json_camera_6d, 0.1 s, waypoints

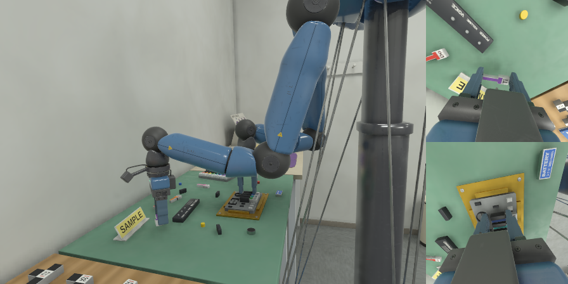R 128 177 951, 6 99 14, 94 0 -33, 39. L -151 215 755, 5 99 14, 31 12 -94, 59. Base. Camera 1161, -5 -99 -15
{"right": {"position": [0.128, 0.177, 0.951], "rotation": [0.325, -0.153, 0.933, 0.944, -0.005, -0.330], "gripper": 0.039}, "left": {"position": [-0.151, 0.215, 0.755], "rotation": [0.949, -0.088, 0.302, 0.311, 0.124, -0.942], "gripper": 0.059}, "base": [0.000, 0.000, 0.000]}

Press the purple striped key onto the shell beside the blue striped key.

{"right": {"position": [0.129, 0.176, 0.951], "rotation": [0.333, -0.151, 0.931, 0.942, 0.004, -0.336], "gripper": 0.039}, "left": {"position": [-0.105, 0.188, 0.785], "rotation": [0.896, -0.110, 0.429, 0.440, 0.110, -0.891], "gripper": 0.050}, "base": [0.000, 0.000, 0.000]}
